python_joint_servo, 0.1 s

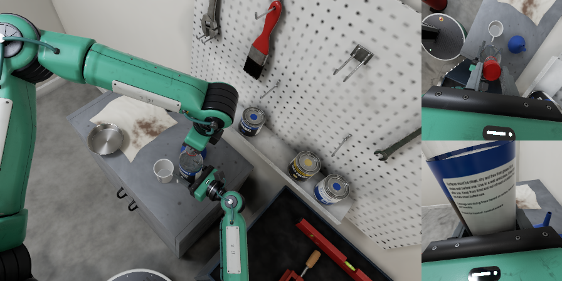R joints 36 -2 -47 74 -87 54 -69, 554 245 218, -11 98 -17, 99 11 0, 65. L joints 124 36 -116 102 -67 93 167, 557 216 448, -7 20 -98, 94 33 0, 33. Torso joints 864. Camera 306 2 1090, 40 26 -88, 69 -71 11
right.servo_j([0.620, -0.039, -0.816, 1.296, -1.513, 0.940, -1.212])
right.gripper.move(0.065)
left.servo_j([2.165, 0.628, -2.023, 1.776, -1.178, 1.622, 2.912])
left.gripper.move(0.033)
torso.move(0.864)

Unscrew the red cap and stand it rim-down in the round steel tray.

right.servo_j([0.621, -0.038, -0.817, 1.299, -1.515, 0.940, -1.207])
right.gripper.move(0.061)
left.gripper.move(0.027)
